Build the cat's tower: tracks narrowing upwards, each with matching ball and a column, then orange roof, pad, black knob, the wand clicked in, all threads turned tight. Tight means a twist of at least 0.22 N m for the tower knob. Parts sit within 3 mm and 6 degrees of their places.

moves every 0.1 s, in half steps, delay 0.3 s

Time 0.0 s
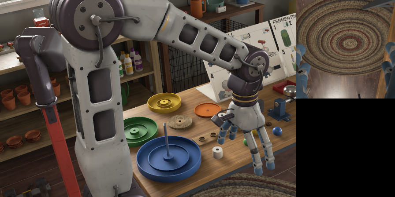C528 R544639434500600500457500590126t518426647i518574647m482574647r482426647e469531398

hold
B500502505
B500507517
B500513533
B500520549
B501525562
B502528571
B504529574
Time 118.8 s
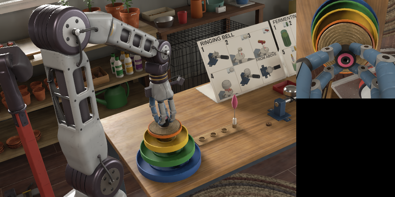C528 R493658513500600499533499406012t519486646i518514647m482511646r482489646e442550447

R502500501500526500500t500497500i500502500m500502500r500497500
R500500500500458500500t500493500i500507499m500509499r500490500
R500500500500406500500i500508500m500511500r500488500
R500500500500378500500t499496500i500507500m500510500r500491500
R500500500500372500500t499499500i500502500m500503500r500497500
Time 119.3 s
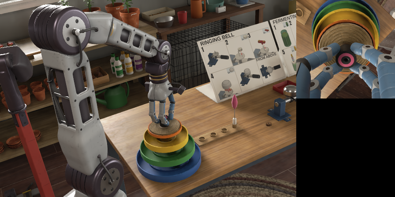C528 R493658513500600500456500410016t519484646i518516647m482513646r482487646e442550447

R500500500499370502500i500499500
R501500498499370502500m500498500r500501500
R500500500500372500500
R500500500500372500500
R500500500500372500500
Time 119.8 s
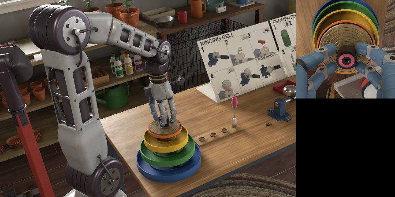C528 R493658513500600500550500414030t518478646i518523647m482523646r482477646e442550447

R500500500499372502500
R500500500499372502500
R500500500500372500500
R500500500500372500500
R500500500500372500500
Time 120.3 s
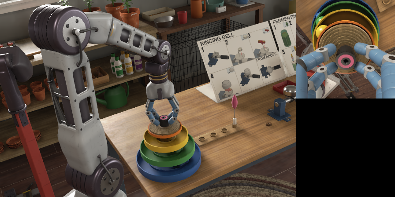C528 R493658513500600500600500508029t518478646i518522647m482522646r482477646e442550447

R500500500499372502500
R500500500499372502500
R500500500500372500500
R500500500500372500500
R500500500500372500500
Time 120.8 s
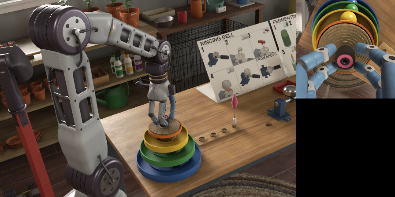C528 R493658513500600500536500593029t518478646i518522647m482522646r482477646e442550447

R500500500499372502500
R500500500500372500500
R500500500500372500500
R500500500500372500500
R500500500498372499500t500501500i500498500m500499500r500501500
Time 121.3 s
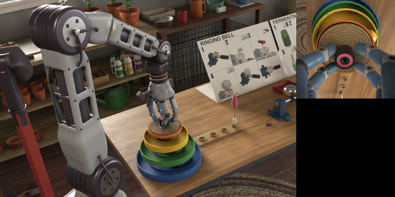C528 R493658513500600500440500580029t518478646i518522647m482522646r482477646e442550447

R500500500500372500500t500504500i500495500m500496500r500504500
R500500500500380500500
R500500500500422500500t500504500i500495500m500496500r500504500
R500500500500468500500t500504500i500495500m500496500r500504500
R500500500500494500500t500504500i500495500m500496500r500504500
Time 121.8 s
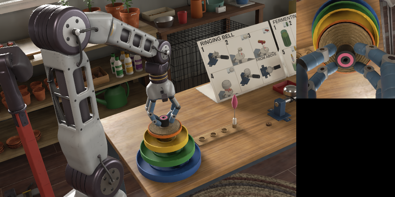C528 R493658513500600500405500470026t518479646i518521647m482521646r482478646e442550447

Rt500504500i500500499m500496500r500504500
R500500500500508500500t500499500i500501499m500496500r500504500
R500500500500550500500m500496500r500504500
R500500500500596500500m500501500r500504500
R500500500500622500500t500503499i500498499m500498499r500501499
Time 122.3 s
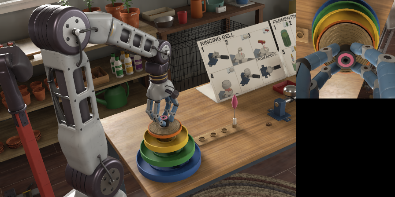C528 R493658513500600500421500439016t518484647i518516647m482515646r482484646e442550447

R500500500500628500500t500508498i500491497m500491496r500507497
R500500500500628500500t500512496i500485495m500485494r500512494
R500500500500628500500t500512496i500485495m500485494r500514494
R498500499500628500500i500486495r500514494
R498500499500628500500t500512495m500489495
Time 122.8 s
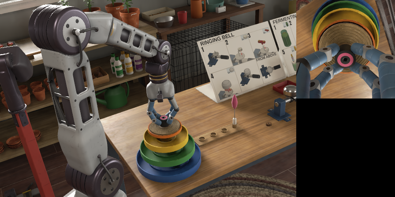C528 R493658513500600500401500511016t518484646i518516646m482513646r482488646e442550447

R498498499500628500500
R498498499500628500500
R496500498501628498500
R496500500501628498500
R496498500500628500500
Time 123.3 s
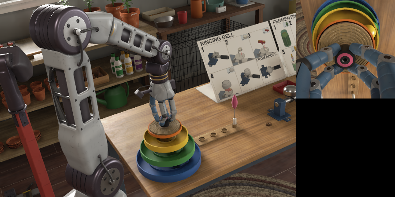C528 R494658513500600500467500594013t519485646i518514645m482509645r482490645e442550447

R497500501502628501500
R497500501501628498500
R498498504501628498500
R498498504500628500500
R498500504503628499500i500486494m500489496
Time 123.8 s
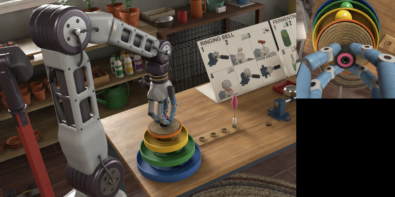C528 R494658512500600500570500571013t519485646i518514645m482509645r482490645e442550447

R500500504501628498500
R499498506501628498500
R502498505500628500500
R502500505501628498500t500508497i500488496m500491496r500509496
R502500505501630498500t500503499i500496499m500497499r500503499
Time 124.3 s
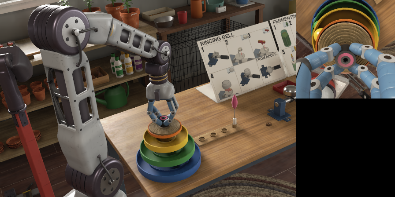C528 R493658512500600500595500468013t519486646i518514646m482510645r482491645e442550446

R503498504501628498500t500499500i500499500m500500499r500499500
R503500504503628499500i500500499m500501500
R504500502501620498500t500499500r500499500
R504500502501580498500t500499500i500500499r500499500
R502500501500526500500t500497500i500502500m500503500r500496500
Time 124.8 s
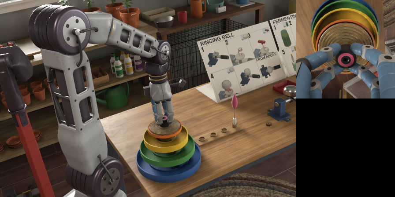C528 R493658513500600499522499403014t519485646i518515646m482511646r482490645e442550447

R502498501500458500500t500493500i500506500m500509500r500489500
R502500501500404500500i500508501m500512501r500486501
R502500501500376500500t500497500m500512501
R500500500500372500500i500502501m500505501r500496501
R500500500500372500500i500499500m500500501
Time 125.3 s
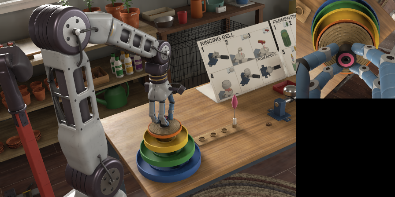C528 R493658513500600500459500409020t519482646i518518646m482513645r482488645e442550447

R500500500499372502500i500498500m500498500
R500500500499372502500r500501500
R500500500500372500500
R500500500500372500500
R500500500500370500500
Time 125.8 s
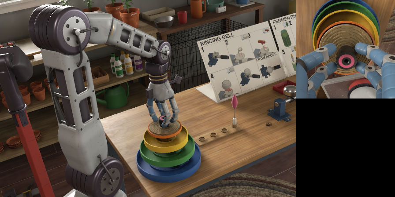C528 R493658513500600500569500427030t519478646i518523646m482523647r482477646e442550447

R500500500499370502500
R501500498499372502500
R500500500500372500500
R500500500500372500500
R500500500500372500500
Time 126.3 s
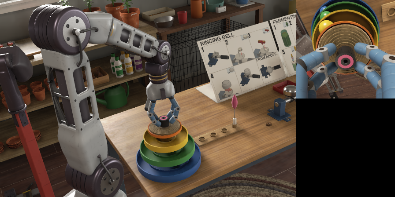C528 R493658513500600500595500531029t519478646i518522646m482522647r482478646e442550447

R500500500499372502500
R500500500500372500500
R500500500500372500500
R500500500500372500500
R500500500497372501500
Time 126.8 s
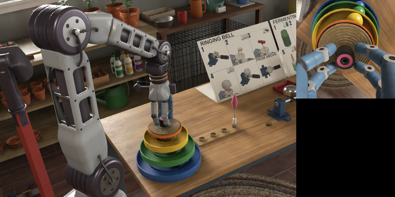C528 R493658513500600500513500599029t519478646i518522646m482522647r482478646e442550447

R500500500498372499500
R500500500500372500500
R500500500500372500500
R500500500499372502500t500501500i500499500m500498500r500501500
R500500500499372502500t500504500i500495500m500495500r500505500
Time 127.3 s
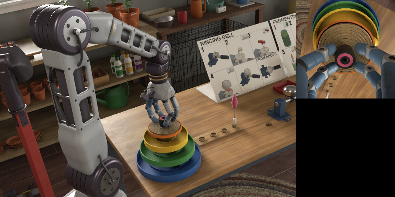C528 R493658513500600500416500555029t519478646i518522646m482522647r482478646e442550447

R500500500500380500500
R500500500500422500500t500504500i500495500m500495500r500505500
R500500500500468500500t500504500i500495500m500495500r500505500
R500500500500494500500t500504500i500495500m500495500r500505500
Rt500504500i500499500m500495500r500505500
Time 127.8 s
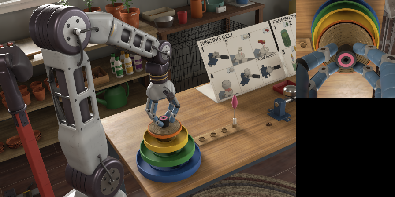C528 R493658513500600500409500459024t519480646i518520646m482520647r482480646e442550447

R500500500500508500500t500502500i500501500m500495500r500505500
R502500501500550500500t500499500m500500499r500502500
R500500500500596500500t500504498i500491497m500493497r500505497
R500500500500622500500t500508497i500486495m500488495r500509496
R500500500500628500500t500510496i500485494m500486494r500512494
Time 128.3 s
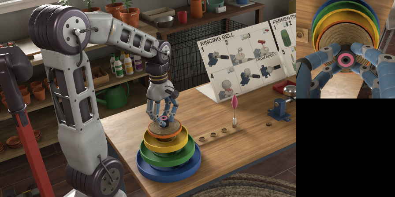C528 R493658513500600500421500439016t519485647i518517647m482514647r482487647e442550447

R500500500501630498500t500510496i500486494m500487494r500514494
R500500500501628498500t499511496i500485494m500486494r500515493
R500498500500628500500
R500498500500628500500
R500500500500628500500
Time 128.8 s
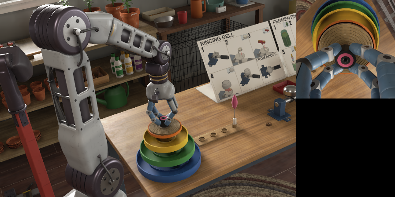C528 R493658513500600500402500521012t519486646i518514646m482511646r482489646e442550447

R500500500500628500500
R499498502500628500500
R499498502501628498500
R499500502501628498500
R499500502501630498500
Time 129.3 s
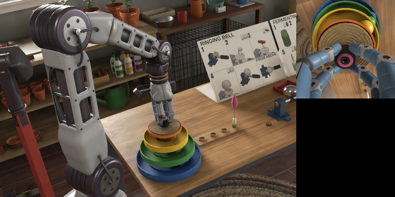C528 R493658513500600500477500597011t519487646i518513646m482511645r482489646e442550447

R499498502501630498500
R499498502501628498500
R498500504503628499500
R498500504503628499500
R500498504501628498500
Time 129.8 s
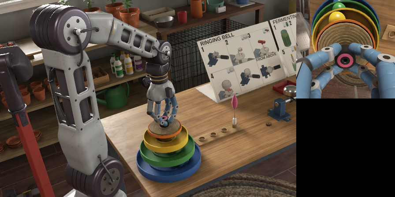C528 R493658512500600499578500563010t519486646i518513646m482511646r482489646e442550447

R500498504500628500500
R500500504500628500500
R501500503501628498500t500507497i500489496m500490496r500510496
R501498503501628498500t500502499i500496499m500496499r500503499
R501500503501628498500t500499500i500500499m500500499r500499500
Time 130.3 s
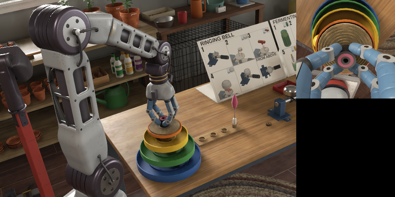C528 R493658512500600500585500447010t519487646i518513646m482511646r482489645e442550447

R501500503500628500500i500500499m500501500
R501500503500620500500t500499500i500500499r500499500
R502500501500580500500t500499500i500500499r500498500
R502500501500526500500t500497500i500502500m500502500r500496500
R500500500500458500500t499492500i500507500m500508500r500490500
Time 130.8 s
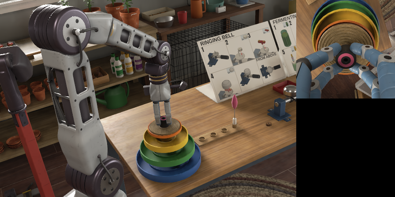C528 R493658513500600500489500401014t519486646i518515646m482513646r482488646e442550447

R500500500500406500500t499492500i500508500m500510499r500489500
R500500500500378500500t500496500i500506500m500511500r500493501
R500500500500372500500i500502501m500504501
R500500500500372500500i500499501m500500501r500500501
R500500500500372500500
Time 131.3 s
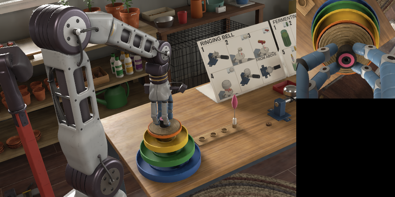C528 R493658513500600500486500401026t518479646i518521646m482519646r482480646e442550447

R500500500499372502500
R500500500499372502500
R500500500500374500500
R500500500500374500500
R500500500500372500500
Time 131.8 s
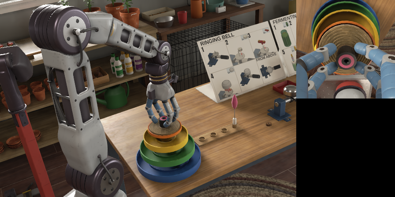C528 R493658513500600500583500444028t519478646i518522647m482522647r482478647e442550447

R500500500499372502500
R500500500499372502500
R500500500500372500500
R500500500500372500500
R500500500500372500500
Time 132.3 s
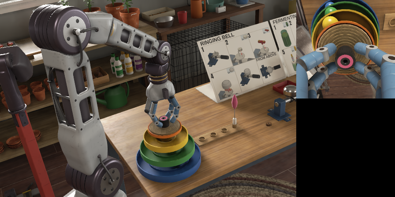C528 R493658513500600500587500550028t519478646i518522647m482522647r482478647e442550447

R500500500499372502500
R500500500499372502500
R500500500500372500500
R500500500500372500500
R500500500500374500500
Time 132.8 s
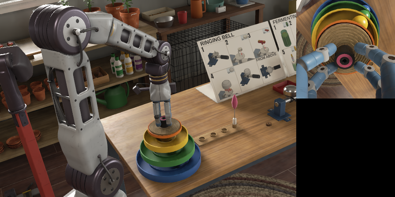C528 R493658513500600500492500600028t519478646i518522647m482522647r482478647e442550447

R500500500500374500500i500497500m500498500r500502500
R500500500500372500500t500504501i500494500m500495500r500506500
R500500500500380500500m500495500
R500500500498422499500t500505500i500494500m500495500r500506500
R500500500500468500500t500506500i500494500m500495500r500506500
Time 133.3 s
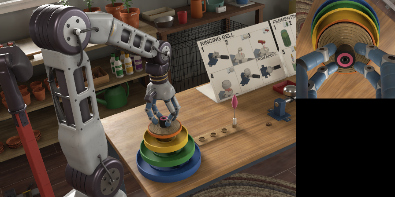C528 R493658513500600500407500537028t519478646i518522647m482522647r482478647e442550447

R500500500500494500500t500506500i500494500m500495500r500506500
Rt500501500i500499499m500495500r500506500
R500500500500508500500m500495500r500501500
R500502500500544500500t500505498i500493497m500496498r500505498
R500504500500584500500t500512496i500484494m500489495r500513494
